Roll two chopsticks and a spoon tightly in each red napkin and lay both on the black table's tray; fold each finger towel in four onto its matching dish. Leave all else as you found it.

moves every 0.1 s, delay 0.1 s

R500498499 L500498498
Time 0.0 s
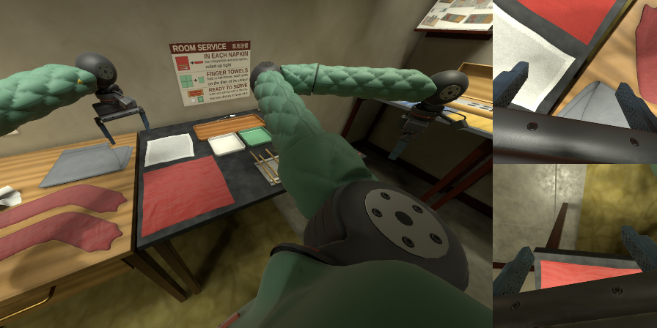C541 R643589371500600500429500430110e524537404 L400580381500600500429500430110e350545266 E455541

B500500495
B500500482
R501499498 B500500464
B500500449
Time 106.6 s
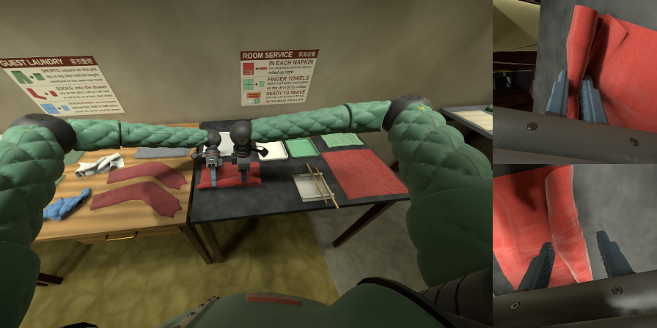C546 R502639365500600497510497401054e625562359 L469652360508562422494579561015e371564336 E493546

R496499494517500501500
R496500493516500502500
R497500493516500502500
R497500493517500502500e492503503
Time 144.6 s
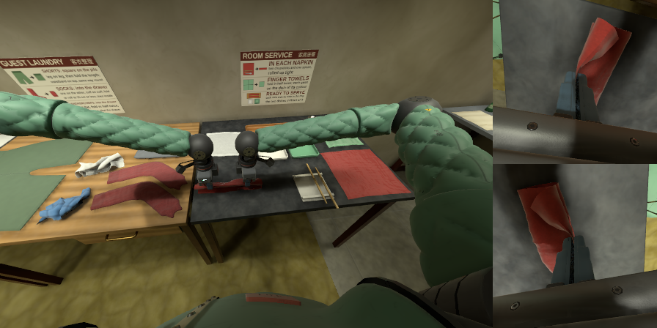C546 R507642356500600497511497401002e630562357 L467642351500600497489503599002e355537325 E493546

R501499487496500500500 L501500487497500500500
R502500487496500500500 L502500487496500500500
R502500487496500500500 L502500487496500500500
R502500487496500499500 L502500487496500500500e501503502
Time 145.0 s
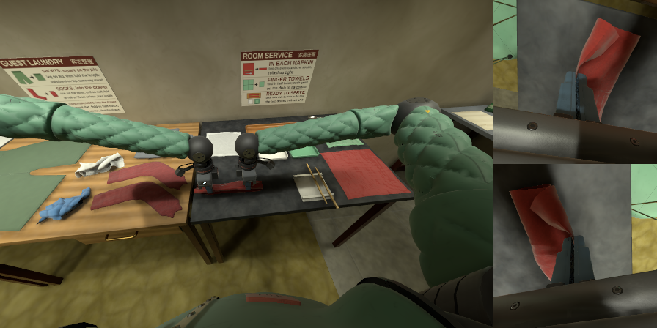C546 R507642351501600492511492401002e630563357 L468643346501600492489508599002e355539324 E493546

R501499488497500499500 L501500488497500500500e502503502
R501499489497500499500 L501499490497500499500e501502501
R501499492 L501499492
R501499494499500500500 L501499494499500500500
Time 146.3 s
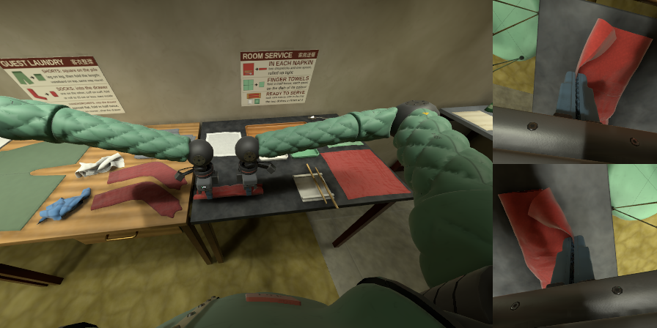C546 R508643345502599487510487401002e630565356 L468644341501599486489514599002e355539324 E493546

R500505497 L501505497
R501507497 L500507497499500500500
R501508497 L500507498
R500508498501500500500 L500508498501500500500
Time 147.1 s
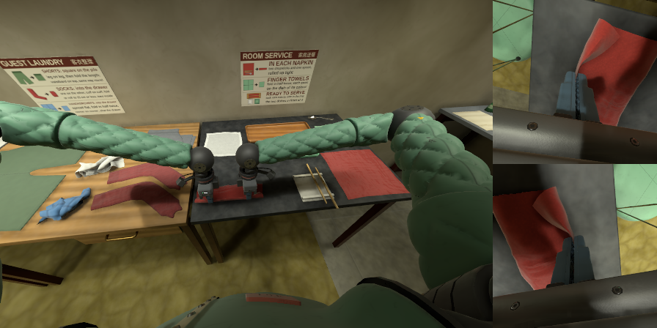C546 R508650344501599489511489401002e630568356 L469650340502599489489511599002e355543325 E493546

R500508502505500500500 L501508502505500501500
R500507502505500501500 L500507503506500501500
R500506502505500501500e498500501 L499506502506500500500
R500504502504500500500e497499502 L500504501505500500500
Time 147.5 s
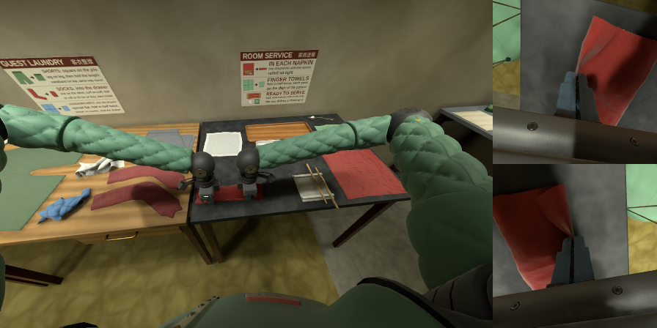C546 R508653345500600496511496401002e630570356 L469654341500600496489504599002e356545326 E493546

R500502502503500500500 L500502501503500500500
R500501501
L500500500
R500499499 L500500499
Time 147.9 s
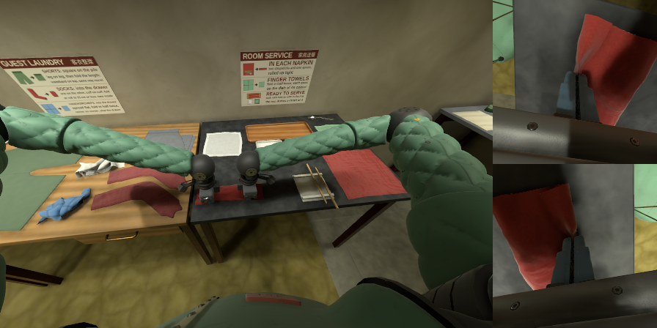C546 R508655346500600499511499401002e629570356 L469655342501600500489501599002e356546326 E493546

hold
R500499499501500500510 L500499499500500500506
R500500498501500500506 L500499498
R500500498500500500504 L500499498501500501508
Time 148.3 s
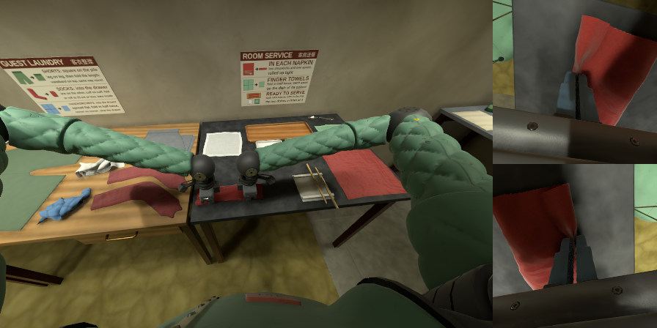C546 R508655346500600500511500401012e629570356 L469655342501600499489501599002e356546326 E493546

R500500498 L500500498
R500500498500501500505 L500500498500500500504
L500500498500500500500
R500500498501500500500 L500500498
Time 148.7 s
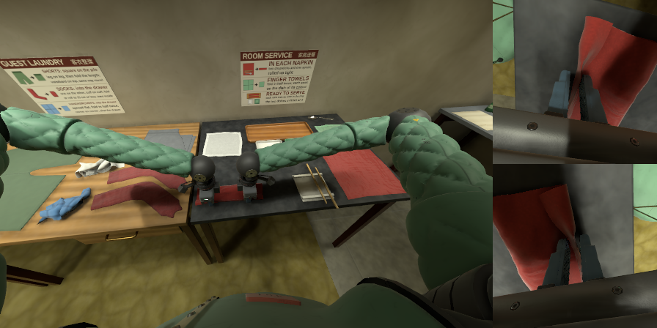C546 R508655345500600500510500400014e629570356 L468655341500600500489500599014e356546326 E493546

Le504499503
hold
hold
hold
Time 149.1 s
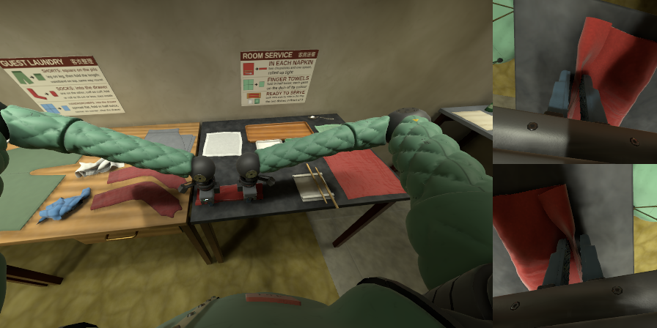C546 R508655345500600500510500401014e629570356 L468655341500600500489500599014e357545327 E493546

R500499498 L500499498
R500499497 L500499497
R501500495 L501500496
R501500494 L501500495
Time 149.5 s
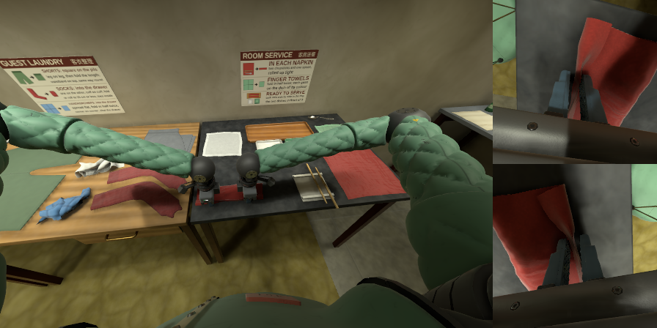C546 R508655345500600500510500401014e629570356 L468655341500600500489500599014e356545327 E493546

R501500494 L501500494
R501499494 L501499494
R501499493 L501499493
R501499493 L501499493
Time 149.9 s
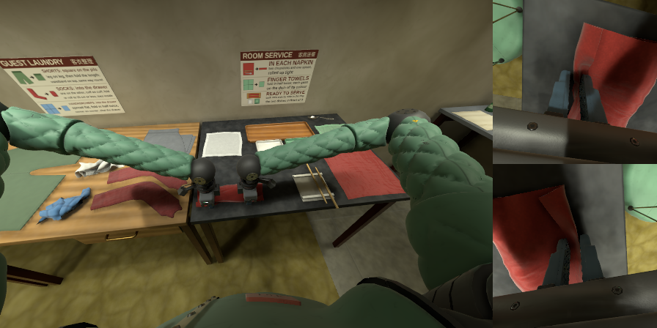C546 R508656343500600500510500401014e629571356 L469656339500600500489500599014e356546327 E493546

R501499493 L501499493
R501499493 L501499493
R501499493 L501499493
R500499493 L501499493
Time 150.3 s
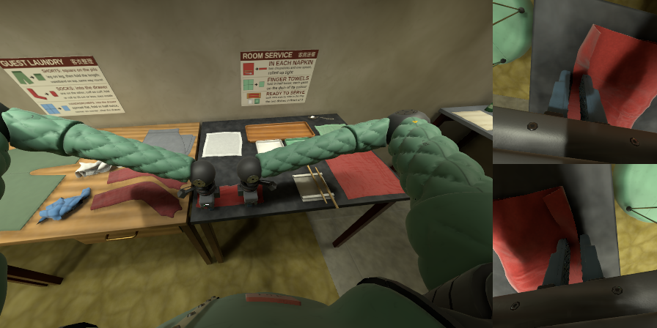C546 R508656340500600500510500401014e629572356 L469656336500600500489500599014e356547327 E493546

R500499493 L501499493
R501499494 L500499494
R501499496 L500499496
R500499497 L500499497
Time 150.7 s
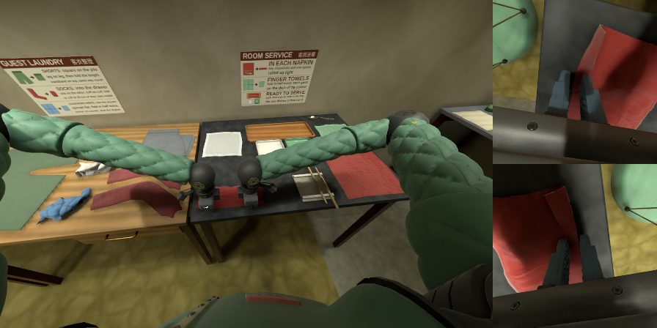C546 R509656338500600500510500401014e629572356 L469656334500600500489500599014e356547327 E493546

hold
L501499498
hold
hold
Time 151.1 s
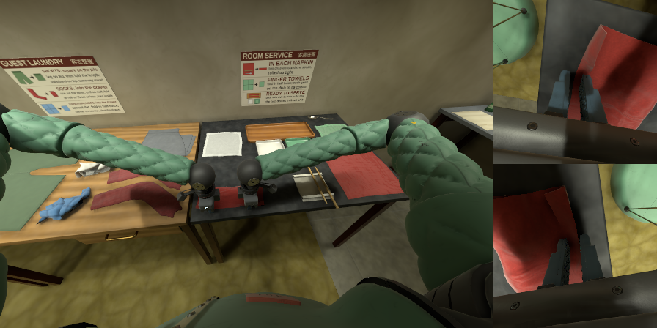C546 R509656338500600500510500401014e629572356 L469656334500600500489500599014e356547327 E493546

hold
R500495499499500500503 L500495500500500500503
R500490500499500500508 L500491500500500500509
R500485501 L500485501
R500481503500499500511 L500481502500500499510
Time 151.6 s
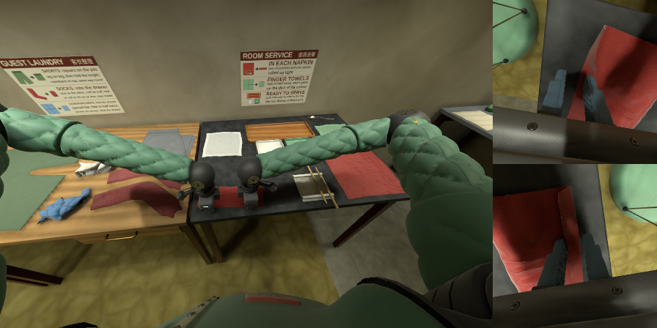C546 R509653338500600499510499401022e630572356 L469654334500600500489500599023e356546326 E493546

R500478506 L499478506e497486496
R499478510500500500514 L499478510500500500514e499484498
R498484517 L499483517
R498490523500500500513e498490502 L498490523500500500514
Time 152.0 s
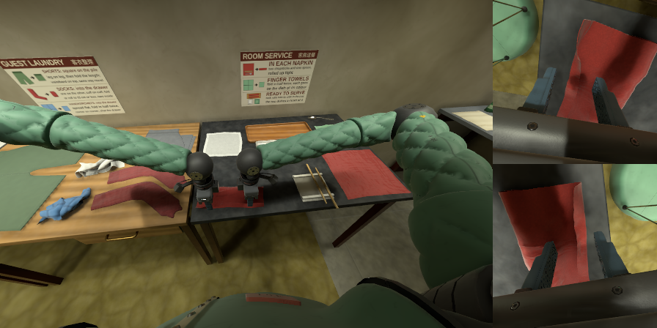C546 R508646341500600499511499401047e631567356 L469646337500600500489500599047e355541325 E493546

R498495525 L497495525
R497496525500500500510 L497497525500500500510
R497497523 L497497523
R498498519501500500505 L498497519500500500504
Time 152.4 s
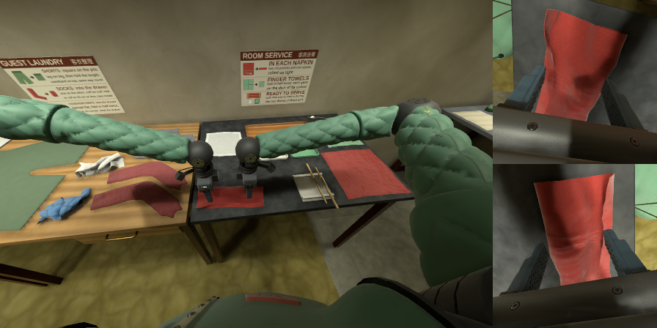C546 R507643352500600499511499401070e630563356 L468644348501600500489500599071e355539324 E493546

R498498514 L499497515e505498504
R499498510 L499498510
L500498505
R500499501
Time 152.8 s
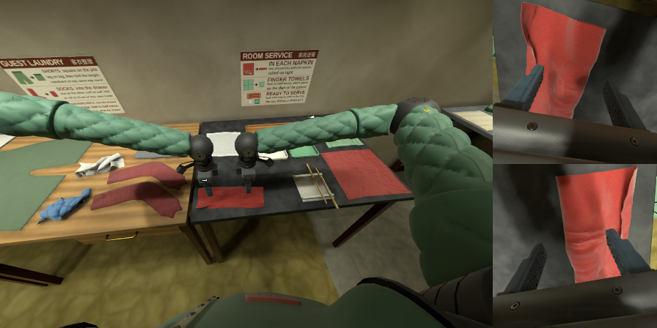C546 R507643358500600500511500401075e630563357 L467644354501600499489501599075e355537325 E493546

hold
hold
R498499498 L500500498
R496500497 L499502498
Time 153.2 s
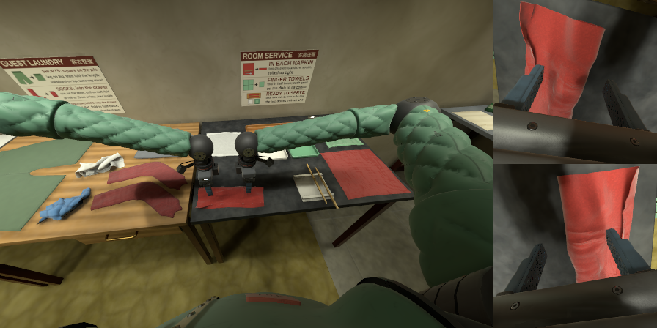C546 R507643358500600500511500401075e630563357 L467643354501600500489500599075e356537325 E493546

R492501496 L499503498
R490502495 L499504498500500500497
R487503494 L499504498
R486504494 L498506497501500501500
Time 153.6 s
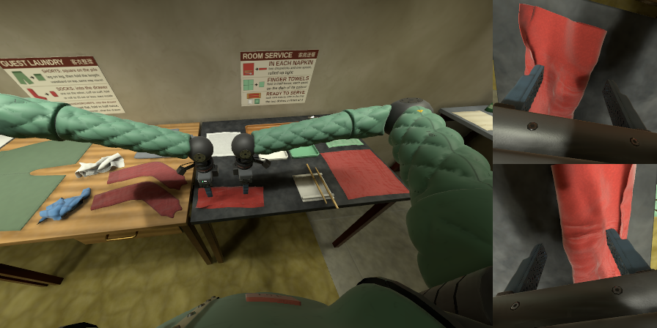C546 R503644357500600500511500401075e627564358 L467645353501600500489501599073e355539325 E493546

R488507495 L498508497
R490510496500500500497 L499511498
R494513497 L500512499
R498514498e496509501 L501513499
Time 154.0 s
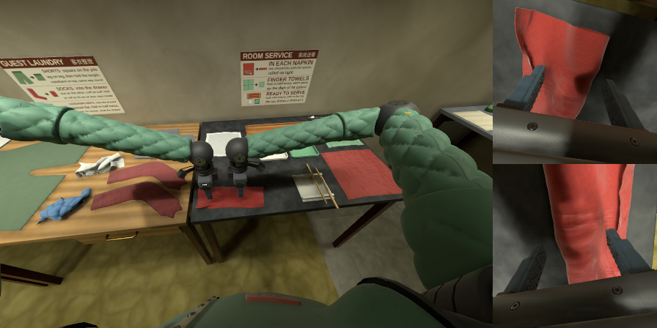C546 R498648355500600500511499401072e622567361 L466649353500600500489500599072e356541325 E493546

R500514498e497506501 L501512499
R500512499e499508500 L501510499
R500509499e498508500 L500508499
R501505499 L500505499
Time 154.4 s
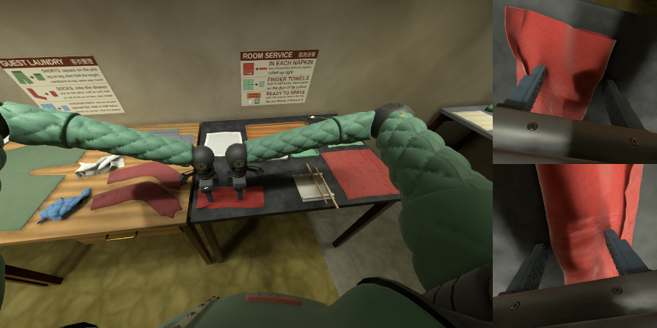C546 R498654355500600499511499401072e620569361 L466655353500600500489500599072e356544326 E493546

R500502499
hold
hold
hold
R501499499501500501497 L500499499500500500497
